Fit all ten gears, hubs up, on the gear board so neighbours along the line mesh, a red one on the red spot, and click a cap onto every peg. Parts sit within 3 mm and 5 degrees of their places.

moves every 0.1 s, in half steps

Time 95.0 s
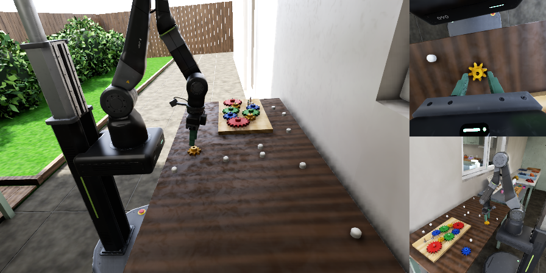C526 R480606453483599503513500599044e463461464

hold
hold
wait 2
R500504502
hold
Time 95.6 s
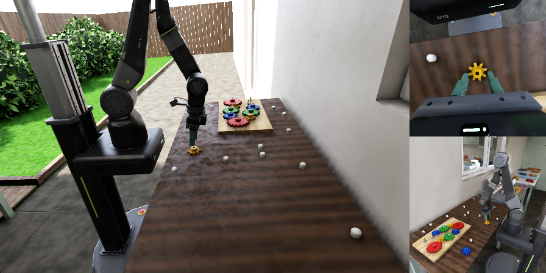C526 R480606453483599502513500599044e463461465

R500504502
hold
hold
R496526497
R495550495
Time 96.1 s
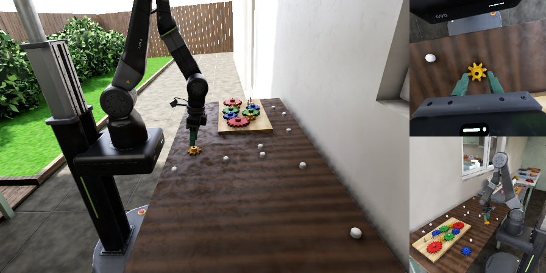C526 R480608453483599502513500599044e466463465

R497546495500502502500
R498528498
R498512500
hold
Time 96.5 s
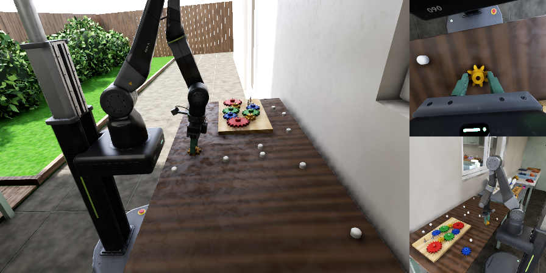C526 R480614452482598502514500599044e474468465

hold
R498502500500500500460
R500502500500500500460
R500502500500500498460
R498502500500500498460
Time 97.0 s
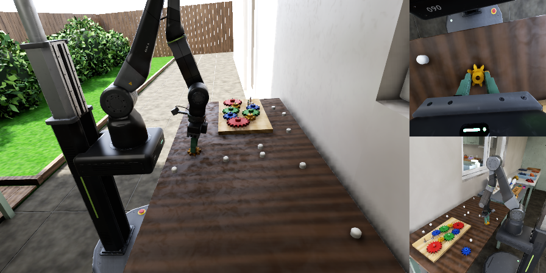C526 R480614452483598502514500599026e474468465

R498502500500500500474
hold
hold
hold
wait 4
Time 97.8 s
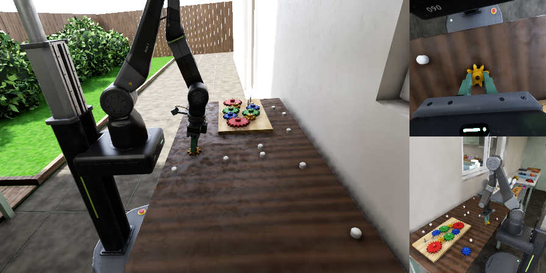C526 R480614452483598502514500599026e474468465

R498480502500498500500
R503454506500494500500
R517432523500490500500
R534424543500486500500
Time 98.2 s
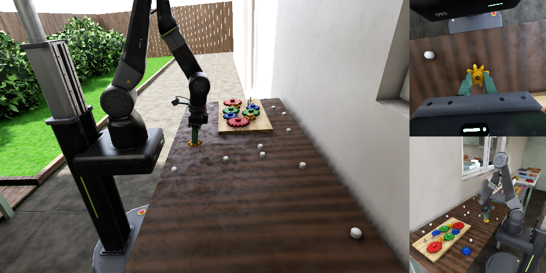C526 R482603456483598501508500600026e464462466

R552438566500484500500
R564460579500484500500
R569480586502484500500
R569492588502482500500
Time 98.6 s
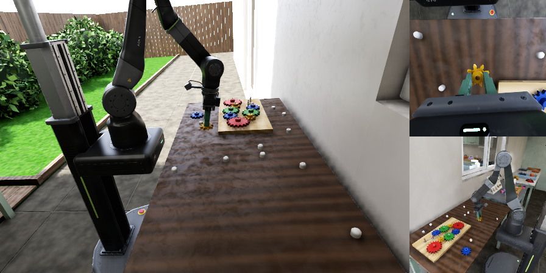C526 R496595473483598499496500600026e457459472

R568498590502482500500
R568502590502484500500
R566502590500484500500
R564502592500484500500
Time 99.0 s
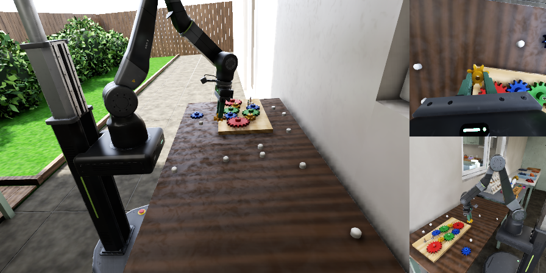C526 R511594492482598496483501599026e464465483

R564502594502484498500
R562502591502484498500
R560502591502482500500
R560502593500482500500
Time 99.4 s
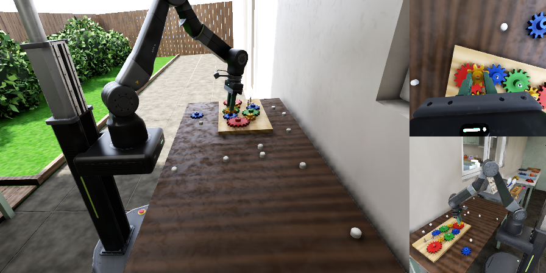C526 R525595513483598495470500596026e471472493

R560502595500484498500
R557502597502484498500
R555500596502484500500
R553500596502484500500
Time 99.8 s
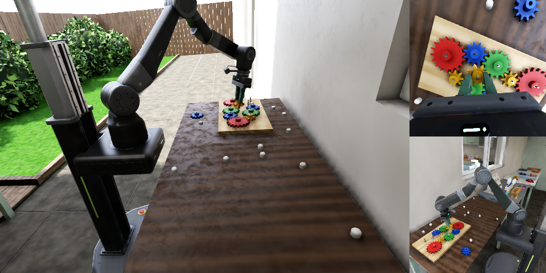C526 R538595534483598493459500591026e478483505

R553502596500484498500
R553502596500482498500
R553502598502482500500
R550504594502484500500
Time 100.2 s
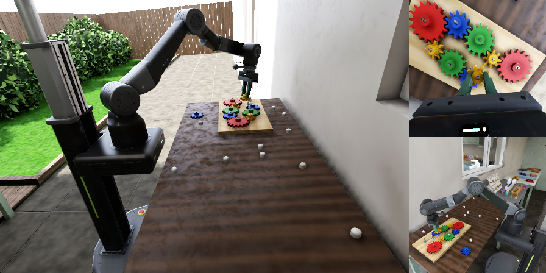C526 R549595555484598491448500585026e484499517

R537512570502488498500
R520516543502492498500
R510510517
R503504505
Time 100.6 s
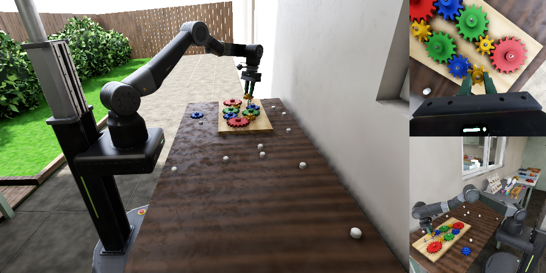C526 R554597564485598490443500582026e487511523

hold
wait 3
R496498497
hold
hold
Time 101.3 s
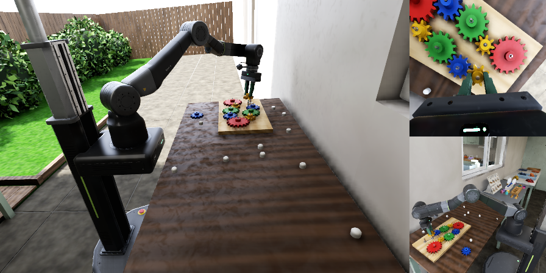C526 R554597563485598491444499583026e487511523

hold
R498508498
R496516497
R496526497
R498530498
